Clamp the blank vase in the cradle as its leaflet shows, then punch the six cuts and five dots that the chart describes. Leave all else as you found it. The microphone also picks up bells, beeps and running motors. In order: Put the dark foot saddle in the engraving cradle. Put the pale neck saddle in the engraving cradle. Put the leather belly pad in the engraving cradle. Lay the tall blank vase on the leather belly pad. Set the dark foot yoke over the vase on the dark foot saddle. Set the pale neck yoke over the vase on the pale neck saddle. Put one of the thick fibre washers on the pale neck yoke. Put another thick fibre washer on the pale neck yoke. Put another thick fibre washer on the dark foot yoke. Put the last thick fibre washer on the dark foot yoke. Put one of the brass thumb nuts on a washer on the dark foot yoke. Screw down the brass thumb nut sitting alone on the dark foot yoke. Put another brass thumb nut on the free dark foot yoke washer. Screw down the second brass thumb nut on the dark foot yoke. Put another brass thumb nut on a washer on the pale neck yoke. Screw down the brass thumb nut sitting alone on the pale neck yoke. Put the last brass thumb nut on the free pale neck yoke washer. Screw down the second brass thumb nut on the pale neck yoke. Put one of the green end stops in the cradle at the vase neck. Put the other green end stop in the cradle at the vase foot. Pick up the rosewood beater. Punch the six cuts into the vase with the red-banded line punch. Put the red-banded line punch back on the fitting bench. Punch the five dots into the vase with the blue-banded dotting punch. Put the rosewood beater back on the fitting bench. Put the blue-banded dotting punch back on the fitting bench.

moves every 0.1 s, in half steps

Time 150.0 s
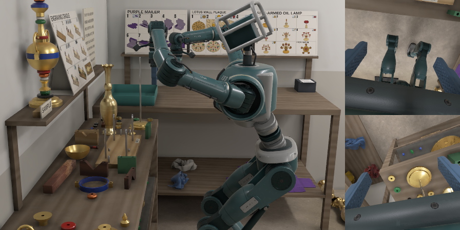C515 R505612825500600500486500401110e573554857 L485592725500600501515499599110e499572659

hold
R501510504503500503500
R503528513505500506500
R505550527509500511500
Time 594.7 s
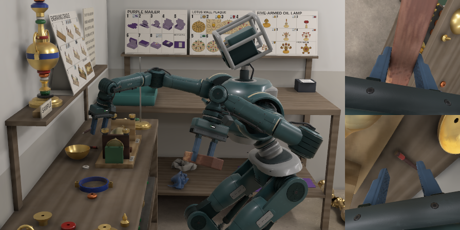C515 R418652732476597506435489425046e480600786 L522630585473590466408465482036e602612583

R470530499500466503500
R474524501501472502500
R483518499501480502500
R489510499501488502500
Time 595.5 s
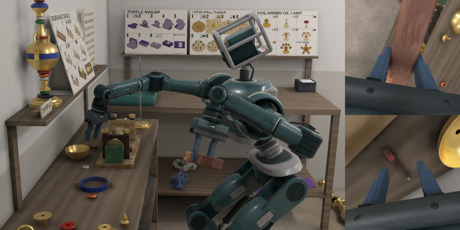C515 R412658732473596501455489411046e479604784 L522630585473590466408465482036e602612583

R495502504500494500481
R491508505500488500500
R487514509500482497500
R482518510500476497500
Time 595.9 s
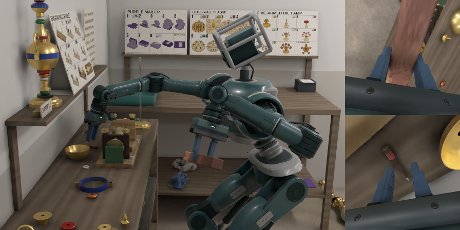C515 R410660733474597499462489408027e479605784 L522630585473590466408465482036e602612583

R476520512502472499500
R475522514503472497500
R473530515507478496500
R475536517512486495500
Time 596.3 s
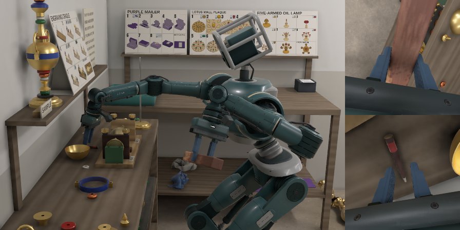C515 R405665736477597497479492402027e479609781 L522630585473590466408465482036e602612583

R484534512512494495500
R493524504510498497500
hold
R500506500
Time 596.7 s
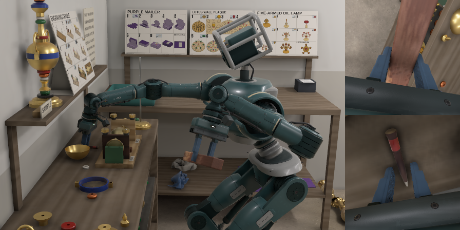C515 R403670737479598503482499402027e478611775 L522630585473590466408465482036e602612583

hold
R501506502500500500473
hold
hold
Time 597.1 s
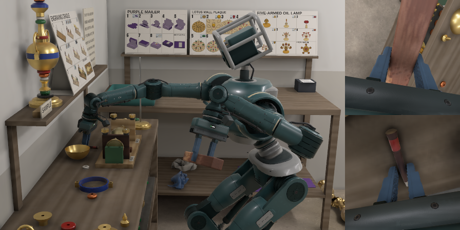C515 R403670737479598503483500402012e478611775 L522630585473590466408465482036e602612583

R500506500
hold
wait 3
R498488501499500498500
R499474498497502500500
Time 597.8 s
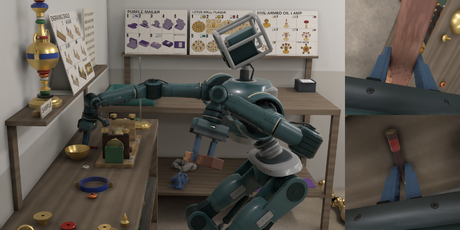C515 R403669737480598503483500402010e478611775 L522630585473590466408465482036e602612584

R503474495491502502500
R512484492488502505500
R516488491488506505500
R519484489493512504500
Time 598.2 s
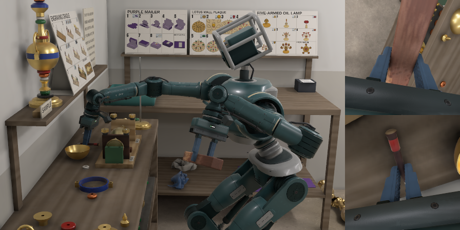C515 R405665736477597497480493402010e478609781 L522630585473590466408465482036e602612583

R521480485496522501500e505478512
R522478486497530503500
R525474483497536503500
R527472485497538500500
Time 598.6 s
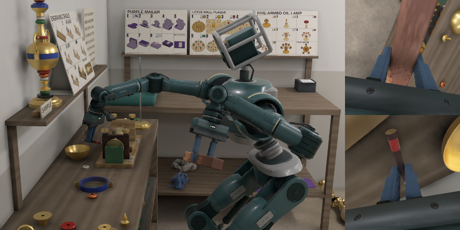C515 R409661733475597499461489408010e479605783 L522630585473590466408466482036e602612583

R528470489493538495500
R527464495491538492500
R528462499489536491500
R527462498491536489500
